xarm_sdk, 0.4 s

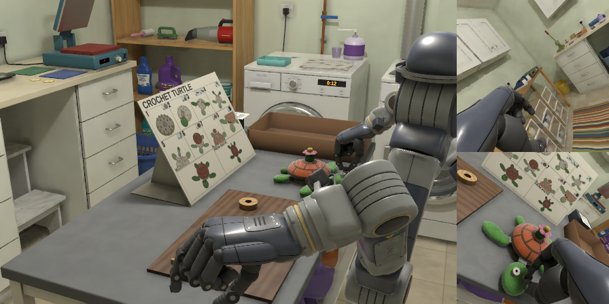R 414 -192 55, 6 1 -100, 98 17 6, 2, tips 15 34 124, 16 58 125, 6 44 63, -10 42 56, -21 41 51. L 179 679 225, 36 34 -87, -64 -59 -50, 27, tips 15 -18 124, 15 -76 125, 7 -44 74, -10 -40 66, -21 -39 60. Base. Camera -176 1064 597, 59 -73 -35, -78 -63 0
right.set_servo_cartesian([414.0, -191.9, 55.5, 176.6, 0.1, 99.7])
right.set_gripper_position(18)
right.move_thumb(15.3, 34.3, 123.8)
right.move_index(16.2, 58.4, 125.2)
right.move_middle(6.5, 44.2, 63.0)
right.move_ring(-10.2, 41.5, 56.4)
right.move_little(-21.5, 40.6, 51.3)
left.set_servo_cartesian([179.3, 679.2, 225.1, -150.3, 0.1, -47.1])
left.set_gripper_position(238)
left.move_thumb(15.0, -17.9, 124.2)
left.move_index(15.0, -75.7, 125.3)
left.move_middle(6.5, -43.8, 74.0)
left.move_ring(-9.9, -39.9, 65.9)
left.move_little(-21.0, -39.4, 59.8)
base.move(0.0, 0.0, 0.0)

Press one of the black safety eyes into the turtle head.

right.set_servo_cartesian([413.8, -191.6, 52.3, 176.6, 0.1, 99.7])
right.set_gripper_position(0)
right.move_thumb(15.3, 34.7, 123.3)
right.move_index(16.2, 57.3, 124.6)
right.move_middle(6.5, 44.2, 63.5)
right.move_ring(-10.3, 42.6, 55.7)
right.move_little(-21.5, 41.5, 50.9)
left.set_servo_cartesian([179.2, 679.3, 225.0, -150.3, 0.2, -47.1])
left.set_gripper_position(239)
left.move_thumb(15.2, -18.2, 124.2)
left.move_index(15.4, -75.1, 125.3)
left.move_middle(6.5, -43.9, 74.2)
left.move_ring(-9.9, -39.9, 65.8)
left.move_little(-21.6, -39.5, 59.3)
